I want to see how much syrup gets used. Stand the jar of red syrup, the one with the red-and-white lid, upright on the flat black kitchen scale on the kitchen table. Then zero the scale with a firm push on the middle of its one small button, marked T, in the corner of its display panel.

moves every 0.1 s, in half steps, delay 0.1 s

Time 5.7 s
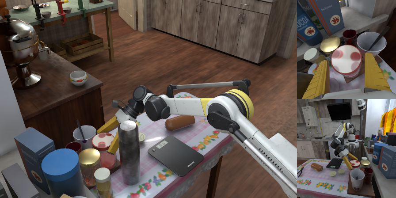C534 R450701460435567464454503589111e554616403

R496532498502500504500
R496520500
hold
hold
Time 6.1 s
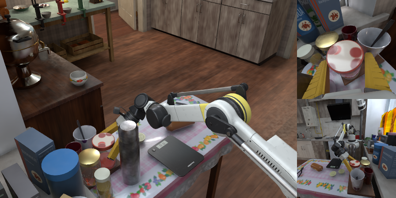C534 R450707460433565465454500589111e554620404

R500500500500500500460
R500500500500500500460
R500500500500500500460
hold
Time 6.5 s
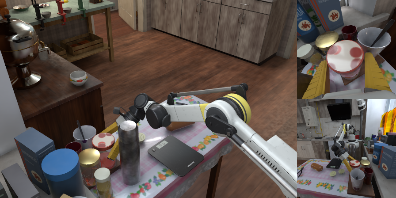C534 R450707460433565465454500589109e554620404

R500500500500500500460
R500500500500500500490
R500500500500500500490
R506490508500500500490
